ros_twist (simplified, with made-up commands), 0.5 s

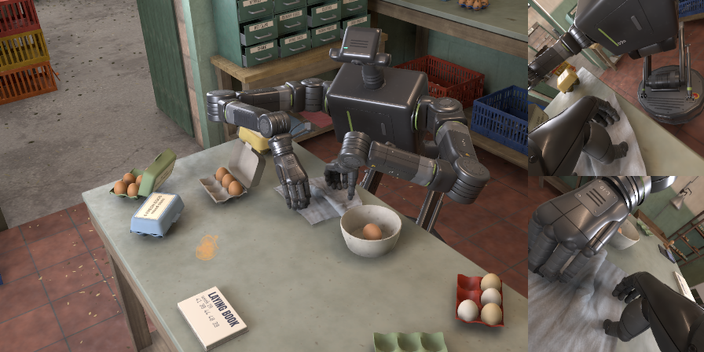R 552 -51 15, 1 1 -100, 60 80 1, 45, tips 15 17 124, 21 77 125, 4 77 125, -12 77 122, -28 79 109. L 456 53 15, 0 0 -100, 73 69 0, 41, tips 15 -19 124, 21 -74 125, 4 -76 125, -12 -78 122, -27 -79 109. Camera 1728 624 944, -71 -47 -53, -51 85 -8

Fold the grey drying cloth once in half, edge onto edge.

right_twist: {linear: {x: 0.000, y: 0.000, z: 0.003}, angular: {x: 0.00, y: 0.00, z: 0.00}}
right_gripper: {position: 0.035}
right_thumb: {thumb_x: 0.000, thumb_y: 0.010, thumb_z: 0.000}
right_index: {index_x: 0.000, index_y: -0.011, index_z: 0.000}
right_middle: {middle_x: 0.000, middle_y: -0.012, middle_z: 0.000}
right_ring: {ring_x: 0.000, ring_y: -0.013, ring_z: 0.000}
right_little: {little_x: 0.000, little_y: -0.015, little_z: 0.000}
left_twist: {linear: {x: 0.000, y: -0.001, z: -0.001}, angular: {x: 0.00, y: 0.00, z: 0.00}}
left_gripper: {position: 0.033}
left_thumb: {thumb_x: 0.000, thumb_y: -0.013, thumb_z: 0.001}
left_index: {index_x: 0.000, index_y: 0.013, index_z: 0.000}
left_middle: {middle_x: 0.000, middle_y: 0.014, middle_z: 0.000}
left_ring: {ring_x: 0.000, ring_y: 0.012, ring_z: 0.000}
left_little: {little_x: 0.000, little_y: 0.013, little_z: -0.001}
